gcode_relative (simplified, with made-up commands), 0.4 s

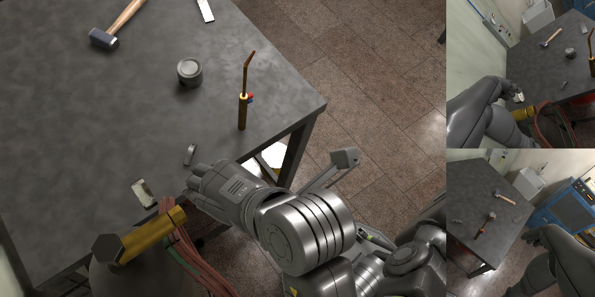R 300 20 1539, 0 0 -100, 100 0 0, 96, tips 15 -12 123, 21 106 124, 4 106 125, -13 107 122, -28 104 102. L 295 411 1431, 7 -4 -100, -99 -9 -7, 94, tips 15 8 124, 21 -100 125, 4 -101 125, -12 -102 122, -28 -101 104. Camera 150 552 2019, 33 -28 -90, -66 -75 -1

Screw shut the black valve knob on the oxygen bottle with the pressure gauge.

T1 G91 G1 X0.0 Y1.0 Z0.0
T2 G91 G1 X40.5 Y54.8 Z-41.1 A-9.5 B-10.0 C19.4 S79.7
T2 M100 (thumb) 0.3 -7.1 0.4
T2 M100 (index) -0.1 2.4 -0.3
T2 M100 (middle) 0.1 2.2 0.0
T2 M100 (ring) 0.0 2.8 0.0
T2 M100 (little) 0.0 3.3 1.4
